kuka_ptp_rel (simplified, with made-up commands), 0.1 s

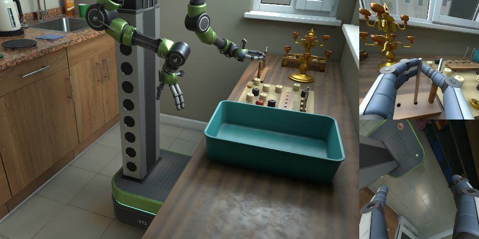R joints -5 -44 120 20 -108 31, 117 -183 804, 5 -1 -100, 90 -44 4, 126, tips 0 -75 146, 12 74 147, -12 74 147. L joints 65 -1 66 79 -112 -28, 425 402 886, 98 -17 0, -17 -98 0, 3, tips 0 11 144, 12 -9 146, -12 -9 146. Torso joints 703. Base. Camera 599 -1356 1376, -30 83 -46, 93 36 3

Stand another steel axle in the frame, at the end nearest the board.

L: PTP_REL {A1 -0.02, A2 0.27, A3 -0.77, A4 -0.19, A5 0.12, A6 -0.52}
L: GRIP(0.0)
